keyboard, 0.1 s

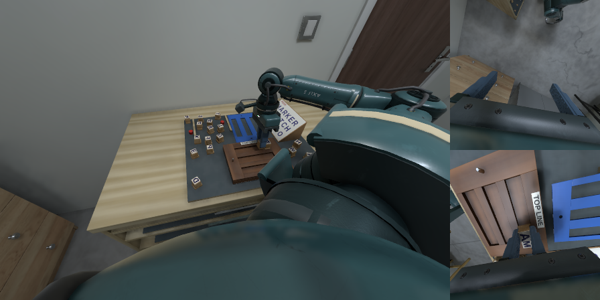R 133 374 406, 2 99 -12, -21 12 97, 21. L -528 289 -170, -1 100 1, 48 1 -88, 110. Base. Head -46 46. Camera 436, 0 72 70, 100 0 0

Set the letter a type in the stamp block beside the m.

R> f1 i1 x21
